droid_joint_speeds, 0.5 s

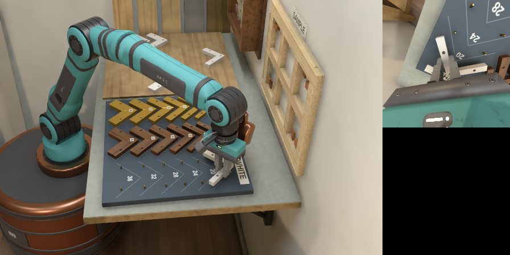R joints 55 27 67 0 86 -94, 553 -713 46, 0 0 -100, -63 78 0, 15. Camera 254 -1600 946, 18 76 -62, 97 -23 0

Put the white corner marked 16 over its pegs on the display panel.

[0.00, 0.00, 0.04, 0.00, -0.04, 0.00, 1.00]
